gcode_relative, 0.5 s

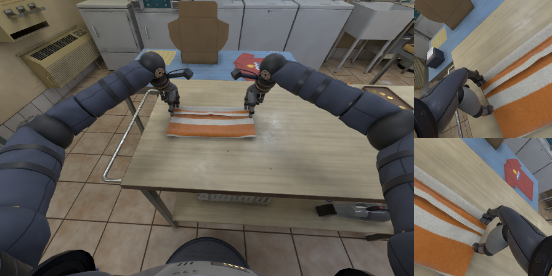R 640 -146 914, -21 0 -98, 98 0 -21, 56, tips 15 11 125, 24 82 126, 6 82 125, -10 40 66, -21 39 59. L 633 172 914, -20 0 -98, -98 0 20, 56, tips 15 -11 125, 24 -82 125, 6 -83 126, -10 -40 66, -21 -39 60. Base. Head 3 50. Camera 127 4 1337, 64 3 -77, 5 -100 0

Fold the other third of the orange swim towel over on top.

T1 G91 G1 X3.6 Y14.1 Z12.7 A0.1 B-10.2 C0.0 S56.2
T2 G91 G1 X4.5 Y7.3 Z12.8 A0.2 B-10.2 C0.0 S56.1
